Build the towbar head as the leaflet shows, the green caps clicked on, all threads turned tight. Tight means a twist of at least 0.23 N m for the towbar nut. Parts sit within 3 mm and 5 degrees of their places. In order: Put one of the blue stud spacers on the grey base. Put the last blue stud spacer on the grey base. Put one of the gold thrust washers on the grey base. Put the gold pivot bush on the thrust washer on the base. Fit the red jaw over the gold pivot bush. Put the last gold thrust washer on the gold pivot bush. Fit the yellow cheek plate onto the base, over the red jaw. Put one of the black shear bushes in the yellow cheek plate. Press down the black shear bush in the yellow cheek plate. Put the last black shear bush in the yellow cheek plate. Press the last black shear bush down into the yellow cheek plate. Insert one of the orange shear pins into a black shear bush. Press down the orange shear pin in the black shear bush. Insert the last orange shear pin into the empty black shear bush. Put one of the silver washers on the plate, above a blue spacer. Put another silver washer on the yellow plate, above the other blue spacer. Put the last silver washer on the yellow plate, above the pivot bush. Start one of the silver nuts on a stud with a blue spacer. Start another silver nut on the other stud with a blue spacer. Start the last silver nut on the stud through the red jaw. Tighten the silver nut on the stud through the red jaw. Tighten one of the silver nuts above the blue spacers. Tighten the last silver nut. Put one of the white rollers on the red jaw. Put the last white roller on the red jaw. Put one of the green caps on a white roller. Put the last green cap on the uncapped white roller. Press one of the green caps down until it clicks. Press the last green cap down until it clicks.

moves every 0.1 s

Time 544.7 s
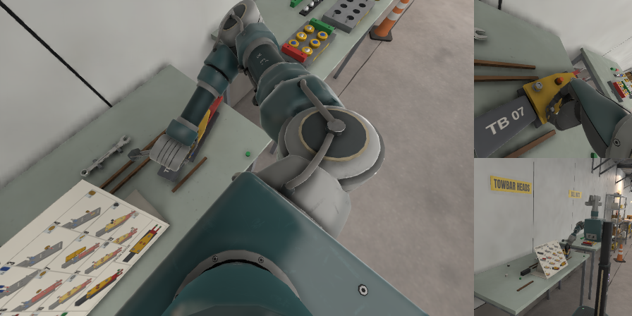C570 R458645317500600500487500599003t514534623i516561625m507544571r490540563l479539557e510567350 E451569

Rt503512496i502487495m500500497r500500497
Rt502510497i502489497
Rt500503499i500496499m500500501r500500501l500500501
Rt500499500i499500500m500500502
Rt500498500i500501500
R500500499t500498500i500501500l500500501
Rt500498500i501502500
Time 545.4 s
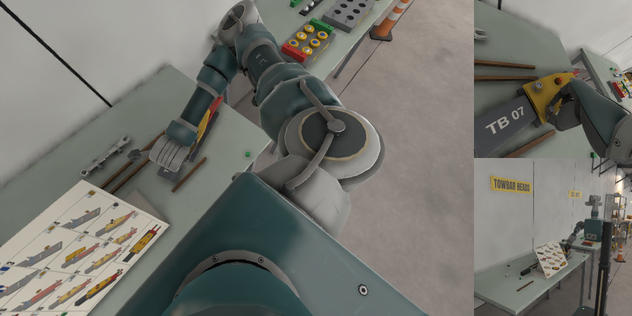C570 R458645317500600500487500599006t515532623i516564625m507544571r490540562l479539556e510568350 E451569

Rt500498500i500501499
hold
Rt500497500i499501500m500500501r500500502l500500501
R500499498500494500500t500497501i499502501m500500502l500500502
R500499498500489500500t500497501r500500502
